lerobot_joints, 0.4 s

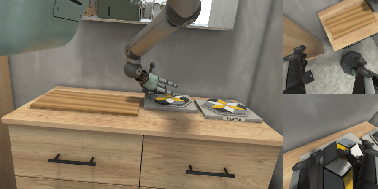R joints 79 21 -116 61 -54 -53 -110, 753 -334 46, 61 -58 -53, -56 -80 22, 36, tips 0 -29 145, 23 86 141, 0 24 146, -23 85 141. L joints -53 107 86 144 -84 10 -138, 426 265 333, 41 -13 -90, -51 -85 -11, 126, tips 0 76 145, 23 -74 147, 0 -74 147, -23 -74 147. Torso joints 818. Base. Camera -208 -209 315, 96 -4 -29, -2 -100 7
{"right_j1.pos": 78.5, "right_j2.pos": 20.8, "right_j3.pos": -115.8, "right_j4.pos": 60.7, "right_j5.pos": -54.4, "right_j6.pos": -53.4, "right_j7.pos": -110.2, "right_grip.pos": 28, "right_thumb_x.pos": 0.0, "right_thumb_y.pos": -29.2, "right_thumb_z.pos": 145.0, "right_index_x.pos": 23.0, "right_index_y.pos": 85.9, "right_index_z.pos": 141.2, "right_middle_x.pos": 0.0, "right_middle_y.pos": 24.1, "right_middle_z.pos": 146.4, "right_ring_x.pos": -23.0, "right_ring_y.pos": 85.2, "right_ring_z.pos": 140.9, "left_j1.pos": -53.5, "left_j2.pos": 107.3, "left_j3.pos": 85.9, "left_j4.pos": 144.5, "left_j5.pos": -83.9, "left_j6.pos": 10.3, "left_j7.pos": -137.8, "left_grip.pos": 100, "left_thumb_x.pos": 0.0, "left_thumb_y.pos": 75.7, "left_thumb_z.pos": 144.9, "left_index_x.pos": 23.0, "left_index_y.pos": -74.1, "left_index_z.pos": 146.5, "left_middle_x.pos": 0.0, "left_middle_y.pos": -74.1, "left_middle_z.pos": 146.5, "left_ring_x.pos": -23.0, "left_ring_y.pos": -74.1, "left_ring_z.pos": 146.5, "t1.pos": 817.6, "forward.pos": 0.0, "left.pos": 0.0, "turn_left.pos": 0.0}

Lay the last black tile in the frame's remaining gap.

{"right_j1.pos": 78.5, "right_j2.pos": 20.9, "right_j3.pos": -115.8, "right_j4.pos": 60.8, "right_j5.pos": -54.5, "right_j6.pos": -53.5, "right_j7.pos": -110.2, "right_grip.pos": 31, "right_thumb_x.pos": 0.0, "right_thumb_y.pos": -31.3, "right_thumb_z.pos": 145.2, "right_index_x.pos": 23.0, "right_index_y.pos": 87.6, "right_index_z.pos": 140.6, "right_middle_x.pos": 0.0, "right_middle_y.pos": 26.2, "right_middle_z.pos": 146.8, "right_ring_x.pos": -23.0, "right_ring_y.pos": 87.5, "right_ring_z.pos": 140.3, "left_j1.pos": -53.5, "left_j2.pos": 107.3, "left_j3.pos": 85.9, "left_j4.pos": 144.5, "left_j5.pos": -83.9, "left_j6.pos": 10.3, "left_j7.pos": -137.8, "left_grip.pos": 100, "left_thumb_x.pos": 0.0, "left_thumb_y.pos": 75.8, "left_thumb_z.pos": 144.9, "left_index_x.pos": 23.0, "left_index_y.pos": -74.1, "left_index_z.pos": 146.5, "left_middle_x.pos": 0.0, "left_middle_y.pos": -74.1, "left_middle_z.pos": 146.5, "left_ring_x.pos": -23.0, "left_ring_y.pos": -74.1, "left_ring_z.pos": 146.5, "t1.pos": 817.6, "forward.pos": -0.1, "left.pos": -0.1, "turn_left.pos": 0.0}
